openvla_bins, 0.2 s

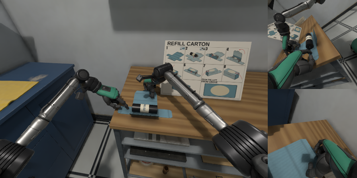R 86 32 663, 4 83 55, -31 -52 80, 25, tips 16 19 106, 16 74 107, 6 44 75, -10 40 66, -21 39 60. L -101 97 581, 10 78 61, -99 11 2, 0, tips 33 -78 95, 29 -116 118, 6 -41 64, -10 -38 59, -22 -37 55. Base. Camera 427, -2 -79 -61

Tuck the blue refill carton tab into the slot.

127 129 126 123 132 130 67 128 128 128 128 128 128 128 128 128 128 128 128 128 128 128 128 128 128 128 128 128 0 128 128 128 128 129 129 128 128 128 128 128 128 128 128 128 128 128 128
